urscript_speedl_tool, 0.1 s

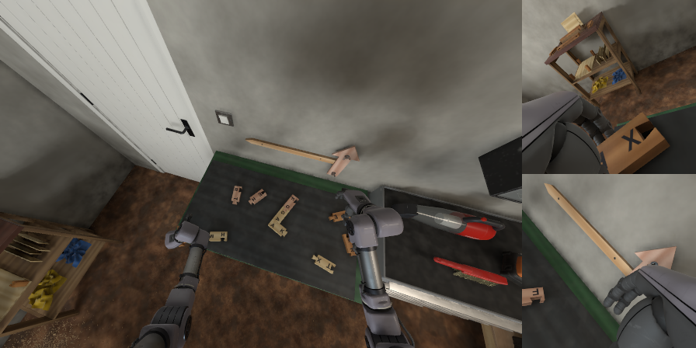R 330 695 207, 0 100 0, 0 0 100, 65, tips 15 6 124, 24 87 126, 5 87 125, -11 40 66, -27 37 60. L -414 950 115, 0 100 0, 99 0 13, 40, tips 15 -19 124, 23 -74 125, 5 -73 125, -11 -40 61, -27 -37 55. Base. Head 0 63. Camera 1846, 0 89 45, 100 0 0

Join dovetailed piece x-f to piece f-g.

speedl(in_tool([0.000, 0.000, 0.000, 0.00, 0.00, 0.00]), a=5) # right
rq_move(82) # right
set_thumb([0.000, 0.000, 0.000]) # right
set_index([0.000, 0.000, 0.000]) # right
set_middle([0.000, 0.000, 0.000]) # right
set_ring([0.000, 0.000, 0.000]) # right
set_little([0.000, 0.000, 0.000]) # right
speedl(in_tool([0.000, 0.000, -0.030, 0.00, 0.00, 0.00]), a=5) # left
rq_move(189) # left
set_thumb([0.000, 0.000, 0.000]) # left
set_index([0.000, 0.000, 0.000]) # left
set_middle([0.000, 0.000, 0.000]) # left
set_ring([0.000, 0.000, 0.000]) # left
set_little([0.000, 0.000, 0.000]) # left
set_base([0.000, 0.000, 0.00])
set_head([0.00, 0.00])
